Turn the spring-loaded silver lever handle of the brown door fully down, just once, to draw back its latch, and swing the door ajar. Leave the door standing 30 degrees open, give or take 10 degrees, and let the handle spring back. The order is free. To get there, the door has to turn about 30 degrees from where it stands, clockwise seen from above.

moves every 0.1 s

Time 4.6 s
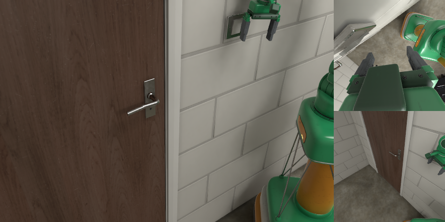C533 R579602523491599505597508522094e643521552

hold
R497500497500498500500
R491501493501494501492
R481502486502487503500
R470503477502480505491
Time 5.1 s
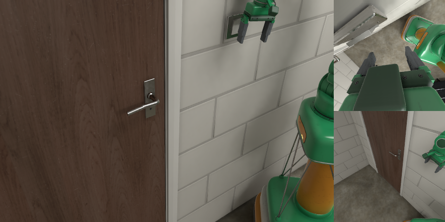C533 R575602520489599506595509531086e639521550

R459505468504473507500
R451506463506468508492e463506477
R447507461507466508500e460508475
R446506460508465509492e462508472
R446507461509466509500
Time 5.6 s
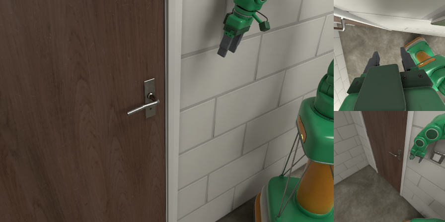C533 R547605498472596506555511583061e619524536

R446509461510466509491
R446509461512466509500
R445510462513467510492
R444510463514468510500
R445513464516468509500e468517463
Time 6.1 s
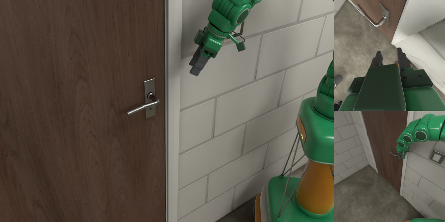C533 R517611478455589507497491600044e600529515

R445514465516468510500
R445516467517469510500
R448516471517471509500
R454518476517475509500
R464514483513481508500
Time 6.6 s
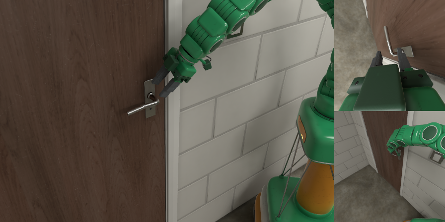C533 R491620462440580506454459579044e584540495

R476510490508488505500
R487504495504493503500
R495503498502497502500
R499501500
hold
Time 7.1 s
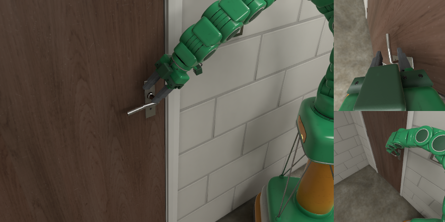C533 R486622460437577505449453572044e580543491

hold
hold
R495507500
R489515499
R480525499
R474532499
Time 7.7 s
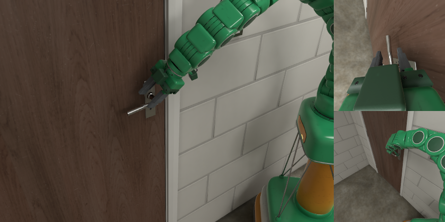C533 R481628460437577506449453572044e576548489

R474534500e476529493
R477529501e480527495
R483519502
R489512501
R495506500
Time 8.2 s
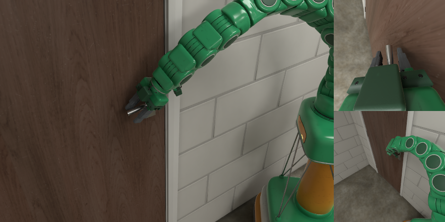C533 R470642461437578505448453572044e566560485

hold
hold
R500499500500499500460
R500499500500499500460
R500499500500500500463
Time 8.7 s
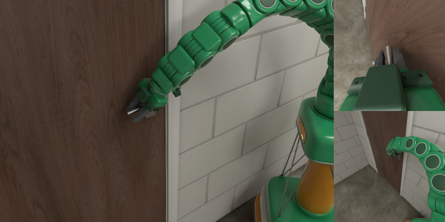C533 R470642460437577505448453571023e566560485

hold
hold
hold
R500501499502498497500
R501505500504498494500
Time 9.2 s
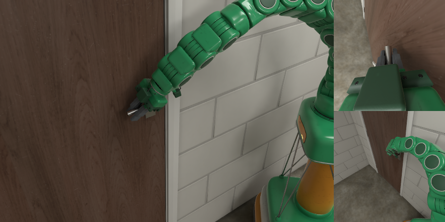C533 R470643461437578507449453572020e566560484

R502508501507498490500
R503512503510498486500
R505513504511498484500
R505514504511497484500
R506513505510497484500
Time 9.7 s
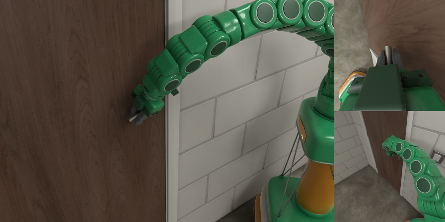C533 R472649462456587521440454565020e561566471

R507514506511497483500
R507512506510497484500
R508512507510497483500
R508512508510497483500
R508511508509497484500
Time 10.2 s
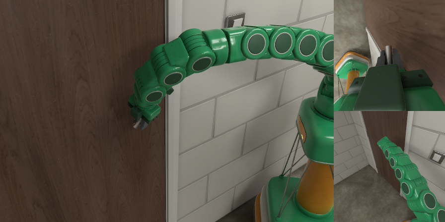C533 R477655465482590539427461556021e553580454

R507509507507498487500
R505507504504498491500
R506506500
R508506495501500494500
R513506486500502494500
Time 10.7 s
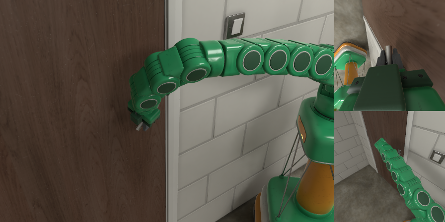C533 R479656465490588547424463554021e551586449

R517506478499504495500e503513482
R520505467498505498500e509511477
R520503460496505501500e514504477
R516500455494505506500
R512496453492505511500
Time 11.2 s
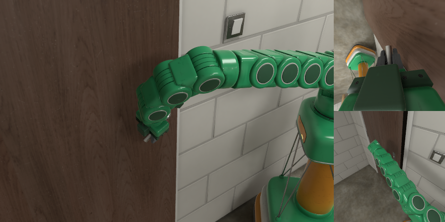C533 R488656447492590544433463564020e557588437

R508494455492505513500
R506493458493505513500e526491484
R503490461493506515500e527494483
R502490462494505515500e528496483
R502489463494505515500e528500481
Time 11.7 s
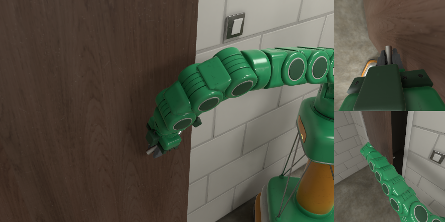C533 R491651425472590533452457576020e572583428

R502489463495506516500
R502488462495506516500
R503488459496506516500
R503489456497507515500e521512468
R504490454498508512500e511504470
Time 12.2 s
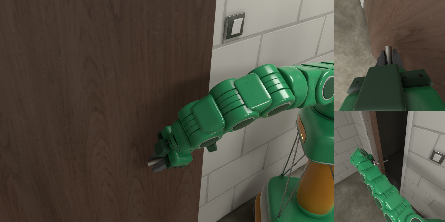C533 R492644404451582531476454585020e586589414

R504493459499507508500e501503473
R503496465500506504500e495509477
R502499472500504502500e492514482
R501500477500503501500e491520485
R501501483e492519490
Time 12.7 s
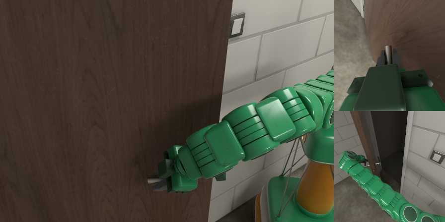C533 R493642387448578536489453588020e583596401

R501502490500500499500e492515496
R501501495e497507498
R501501498500500500500
hold
hold
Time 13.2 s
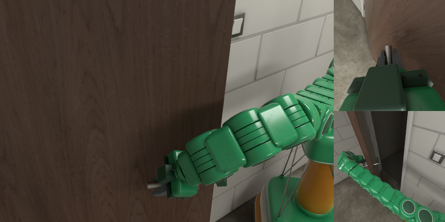C533 R494643384449578536490453588020e580601400

R501500499500500501524
hold
hold
R499500501500500500500
R500499500
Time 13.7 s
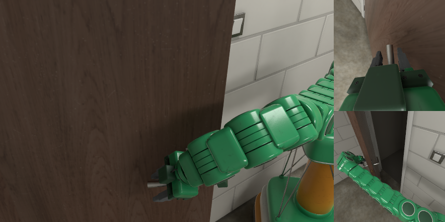C533 R494643383449578536490453588044e581601400

R502495498e499494501
R505490496e500491501
R510484494
R513482493e502504497
R509489496e500509498
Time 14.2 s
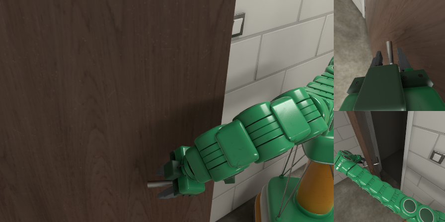C533 R498636381448578536490453588044e582599399

hold
hold
hold
hold
hold
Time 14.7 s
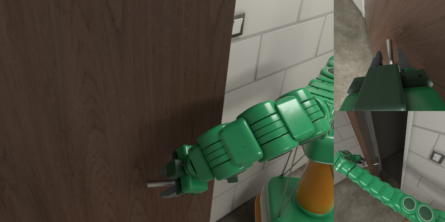C533 R498636381449578536490453588044e582600399

R500493496499499501500
R500484492498498503500
R500472487496497505500
R499464482494495507500
R500456480493494508500
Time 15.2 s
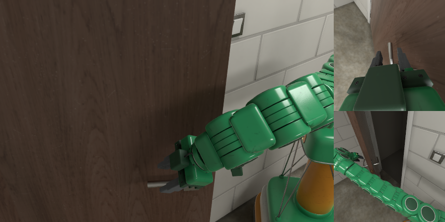C533 R498625375442576529489457590044e585593400

R501458481493495508500
R500466487495496506500
R500478492497497504500
R500489496
hold
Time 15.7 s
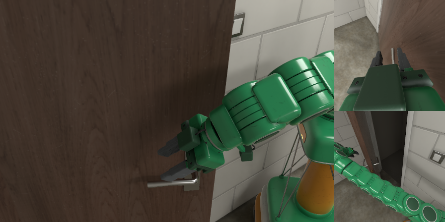C533 R499610369434572519487463592044e588585401

hold
hold
hold
hold
hold
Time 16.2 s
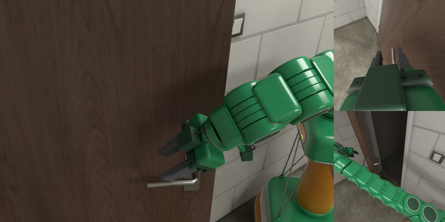C533 R499610369434572519487463592044e588585401

hold
hold
hold
hold
hold
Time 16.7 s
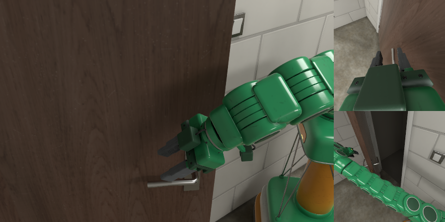C533 R499610369434572519487463592044e588585401

done
